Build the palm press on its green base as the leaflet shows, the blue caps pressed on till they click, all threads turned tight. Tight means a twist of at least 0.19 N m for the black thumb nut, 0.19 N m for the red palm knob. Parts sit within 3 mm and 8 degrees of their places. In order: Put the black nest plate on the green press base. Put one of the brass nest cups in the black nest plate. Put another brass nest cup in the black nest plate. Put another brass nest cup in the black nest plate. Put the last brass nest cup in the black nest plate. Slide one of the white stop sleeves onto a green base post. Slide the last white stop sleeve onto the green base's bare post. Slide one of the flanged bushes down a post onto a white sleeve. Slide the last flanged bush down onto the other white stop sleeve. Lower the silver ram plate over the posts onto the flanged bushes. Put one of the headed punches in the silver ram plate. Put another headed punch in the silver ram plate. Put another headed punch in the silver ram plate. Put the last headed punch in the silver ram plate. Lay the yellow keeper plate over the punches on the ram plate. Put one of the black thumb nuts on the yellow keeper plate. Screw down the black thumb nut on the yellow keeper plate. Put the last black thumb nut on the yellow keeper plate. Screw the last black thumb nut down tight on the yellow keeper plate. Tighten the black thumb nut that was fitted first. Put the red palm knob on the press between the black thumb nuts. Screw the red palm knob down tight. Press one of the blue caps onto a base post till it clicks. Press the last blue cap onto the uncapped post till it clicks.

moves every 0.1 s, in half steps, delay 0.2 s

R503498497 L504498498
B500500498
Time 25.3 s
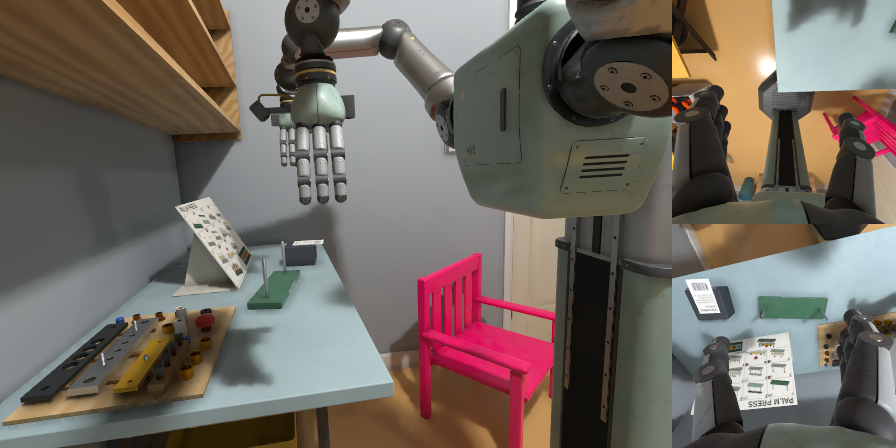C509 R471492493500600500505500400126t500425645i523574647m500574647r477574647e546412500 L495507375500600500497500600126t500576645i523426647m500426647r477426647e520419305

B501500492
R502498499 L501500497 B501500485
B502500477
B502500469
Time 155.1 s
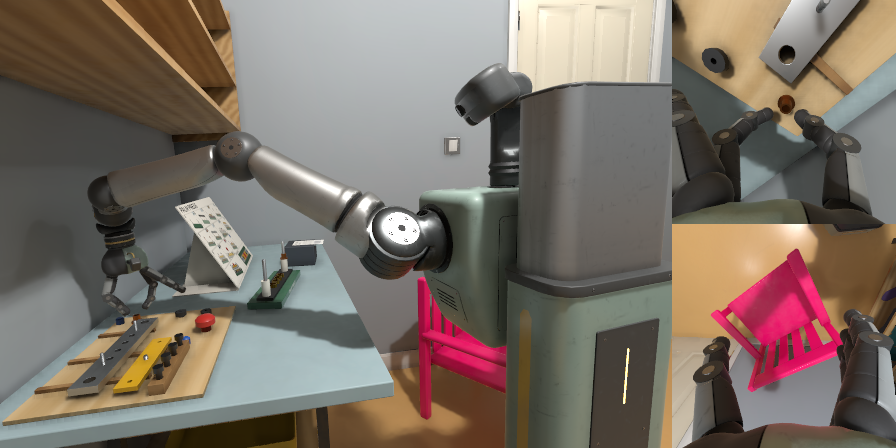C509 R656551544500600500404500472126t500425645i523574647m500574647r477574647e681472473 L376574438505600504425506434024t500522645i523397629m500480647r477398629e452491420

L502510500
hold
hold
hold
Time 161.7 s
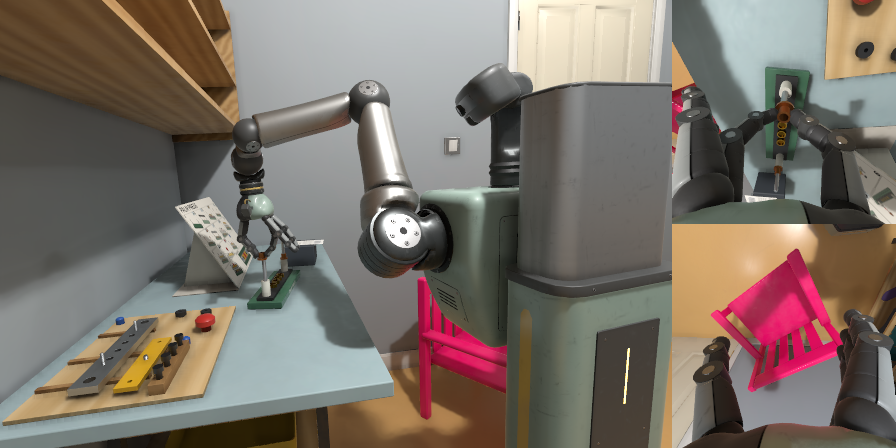C509 R656551544500600500404500472126t500425645i523574647m500574647r477574647e681472473 L450549458506600500400506507011t500515645i523409639m500487646r477414640e521463448

L500508498
L500498498
hold
hold
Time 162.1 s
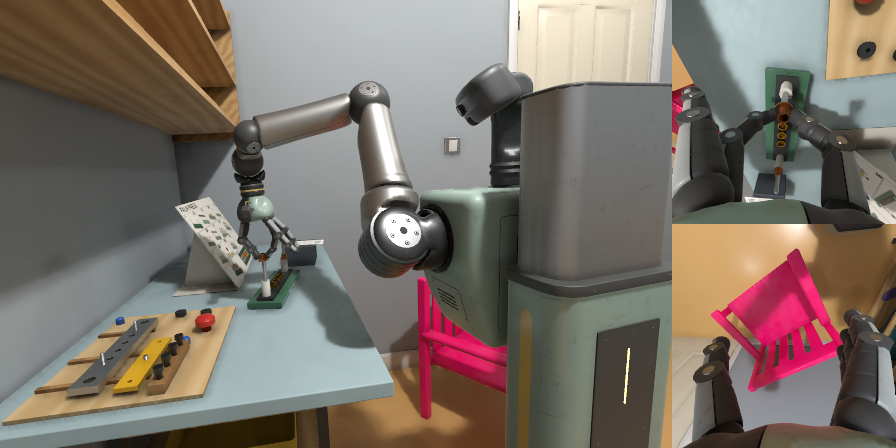C509 R656552544500600500404500472126t500425645i523574647m500574647r477574647e681472473 L450550458506600499400506507011t500515645i523409639m500486647r477414640e520464449

hold
hold
hold
L500492498
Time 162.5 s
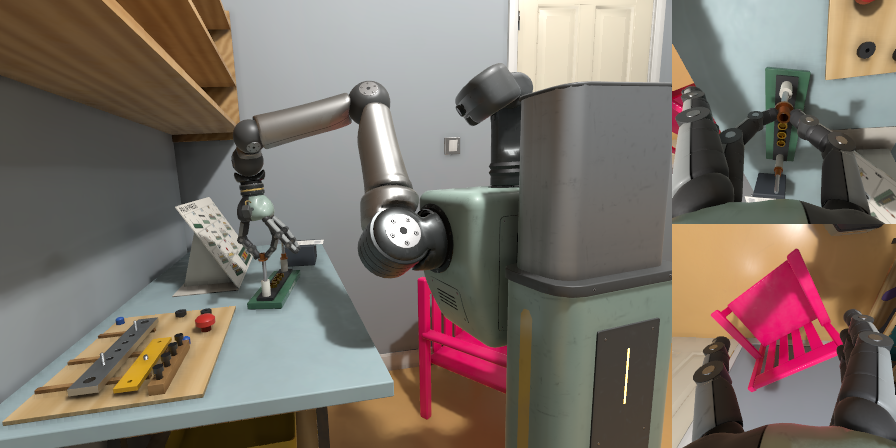C509 R656552544500600500404500472126t500425645i523574647m500574647r477574647e681472473 L450549458506600500400506507011t500515645i523409639m500486647r477414640e521464449

L500486498
L500486498
L500490500
L499492506
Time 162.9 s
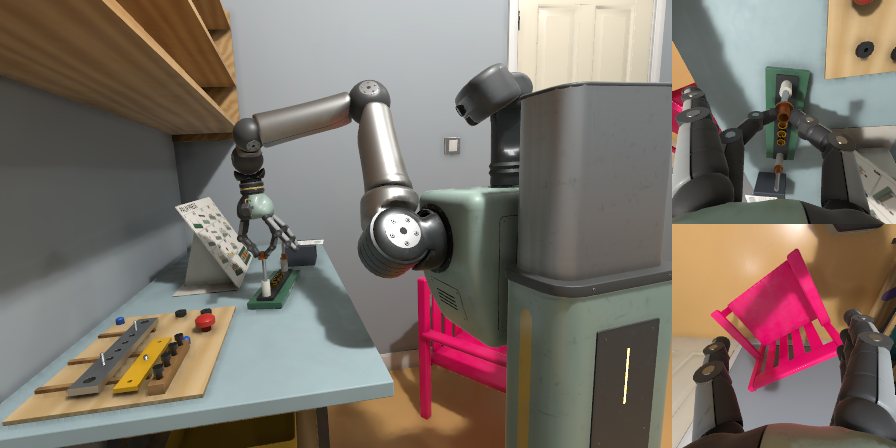C509 R656551544500600500404500472126t500425645i523574647m500574647r477574647e681472473 L450548458506600500400506507011t500515645i523409639m500487647r477414640e521463448

L500494510498500502500
L501496512
L501496514498500502500
hold
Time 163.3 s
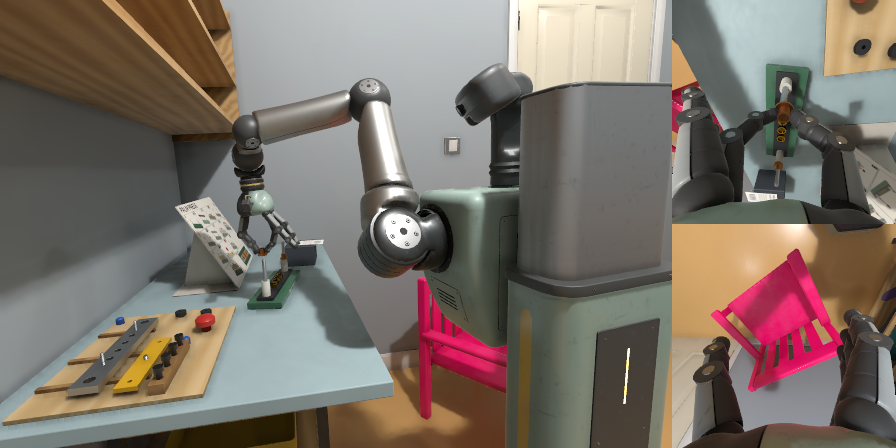C509 R656551544500600500404500472126t500425645i523574647m500574647r477574647e681472473 L450546459505600499400505507011t500515645i523409639m500487647r477414640e521463448

L500498500
hold
hold
hold
hold
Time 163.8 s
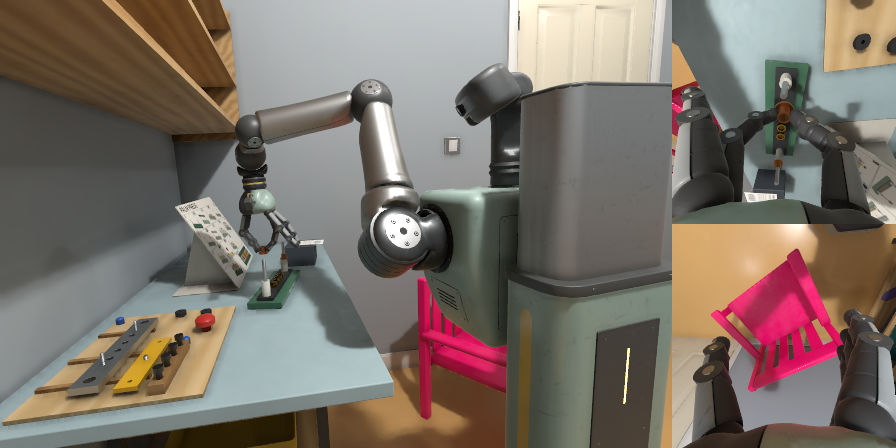C509 R656551544500600500404500472126t500425645i523574647m500574647r477574647e681472473 L450546461504600498400504507011t500515645i523409639m500487647r477414640e522463448

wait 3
L499500496
L500502492
L501504487
L501504487
L499504488
L500506490
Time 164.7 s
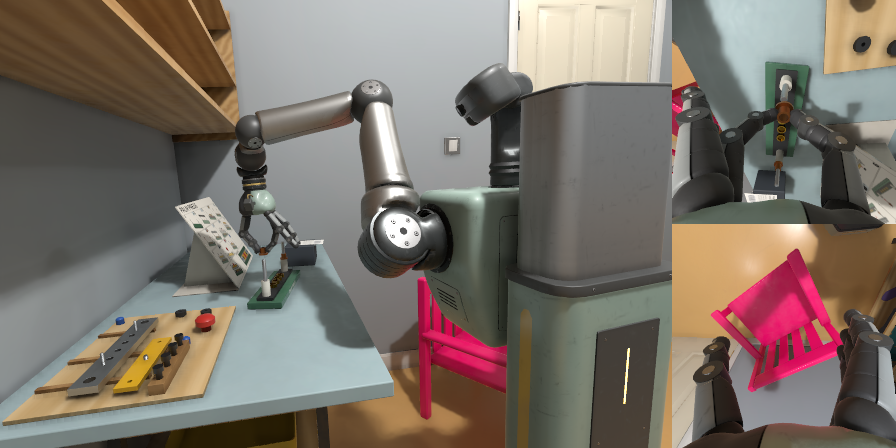C509 R656552544500600500404500472126t500425645i523574647m500574647r477574647e681472473 L450546460504600498400504507011t500515645i523409639m500487647r477414640e522463448

L500506492
L501504494
L499504496
L500506498
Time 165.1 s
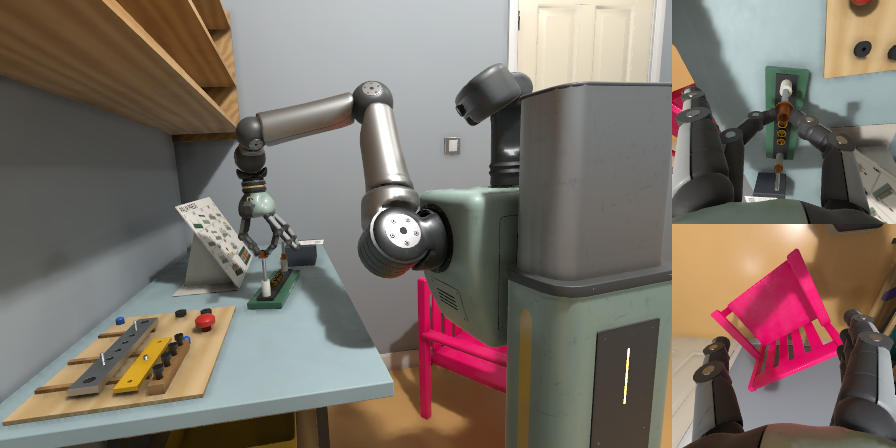C509 R656551544500600500404500472126t500425645i523574647m500574647r477574647e681472473 L450548458504600498400505507011t500515645i523409639m500487647r477414640e523464449

L500506498
L500504498
L500504498
L501506496
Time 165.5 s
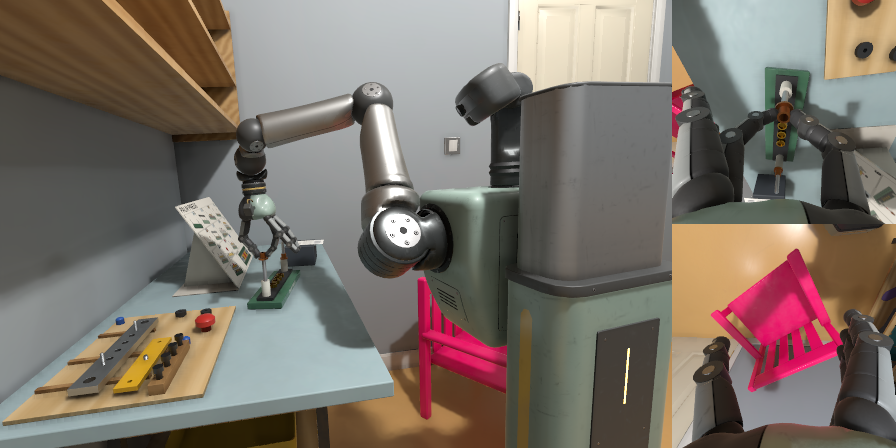C509 R656552544500600500404500472126t500425645i523574647m500574647r477574647e681472473 L450549458504600498400505507011t500515645i523409639m500487647r477414640e522464450

L500506498
L500502498
L500500498
hold
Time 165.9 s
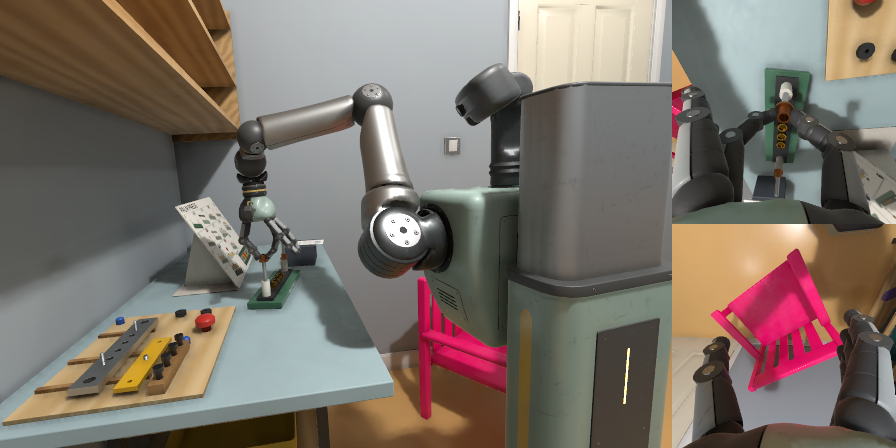C509 R656552544500600500404500472126t500425645i523574647m500574647r477574647e681472473 L450550458504600498400505507011t500515645i523409639m500487647r477414640e522465451

hold
L500510498
L500522498
L500532498
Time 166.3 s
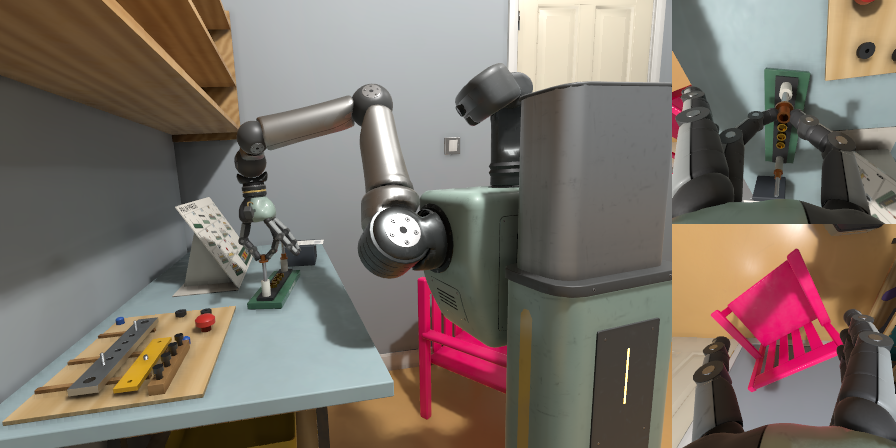C509 R656551544500600500404500472126t500425645i523574647m500574647r477574647e681472473 L450551458504600498400504507011t500515645i523409639m500487647r477414640e522465451

L500538498
L500538498502500500500
L500532498
L500524498
